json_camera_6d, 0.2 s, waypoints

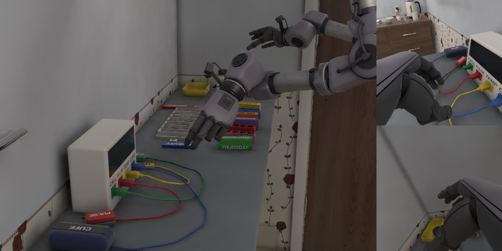R 234 -310 1879, -85 31 42, 22 -51 83, 96, tips 15 -12 123, 26 105 124, 5 106 125, -16 106 122, -40 102 103. L 12 34 1229, -51 80 31, 20 -25 95, 40, tips 15 -19 124, 23 -75 125, 5 -74 125, -11 -40 66, -27 -37 59. Base. Camera 541, -1 -95 -31
{"right": {"position": [0.234, -0.310, 1.879], "rotation": [-0.471, -0.800, -0.370, 0.220, -0.513, 0.829], "gripper": 0.096, "thumb": [0.015, -0.012, 0.123], "index": [0.026, 0.105, 0.124], "middle": [0.005, 0.106, 0.125], "ring": [-0.016, 0.106, 0.122], "little": [-0.040, 0.102, 0.103]}, "left": {"position": [0.012, 0.034, 1.229], "rotation": [-0.838, -0.544, 0.031, 0.195, -0.247, 0.949], "gripper": 0.040, "thumb": [0.015, -0.019, 0.124], "index": [0.023, -0.075, 0.125], "middle": [0.005, -0.074, 0.125], "ring": [-0.011, -0.040, 0.066], "little": [-0.027, -0.037, 0.059]}, "base": [0.000, 0.000, 0.000]}

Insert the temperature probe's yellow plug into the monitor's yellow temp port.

{"right": {"position": [0.233, -0.310, 1.879], "rotation": [-0.471, -0.801, -0.370, 0.221, -0.513, 0.829], "gripper": 0.096, "thumb": [0.015, -0.012, 0.123], "index": [0.026, 0.105, 0.124], "middle": [0.005, 0.106, 0.125], "ring": [-0.016, 0.106, 0.122], "little": [-0.040, 0.102, 0.103]}, "left": {"position": [0.014, 0.033, 1.230], "rotation": [-0.830, -0.558, 0.024, 0.193, -0.248, 0.949], "gripper": 0.040, "thumb": [0.015, -0.019, 0.124], "index": [0.023, -0.074, 0.125], "middle": [0.005, -0.075, 0.125], "ring": [-0.011, -0.041, 0.066], "little": [-0.027, -0.038, 0.059]}, "base": [0.000, 0.000, -0.001]}
